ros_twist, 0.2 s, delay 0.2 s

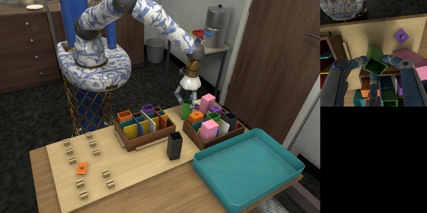R 461 320 109, -1 0 -100, 59 81 0, 40, tips 0 -26 146, 25 14 146, -25 14 146. Base. Camera 1154 -259 758, -67 42 -61, 49 87 6

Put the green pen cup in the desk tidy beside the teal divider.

twist: {linear: {x: -0.003, y: -0.025, z: 0.141}, angular: {x: 0.00, y: 0.00, z: 0.04}}
gripper: {position: 0.022}
thumb: {thumb_x: 0.000, thumb_y: 0.000, thumb_z: 0.000}
index: {index_x: 0.000, index_y: 0.001, index_z: -0.002}
middle: {middle_x: 0.000, middle_y: 0.000, middle_z: 0.000}
cmd_vel: {linear: {x: 0.000, y: 0.000}, angular: {z: 0.00}}
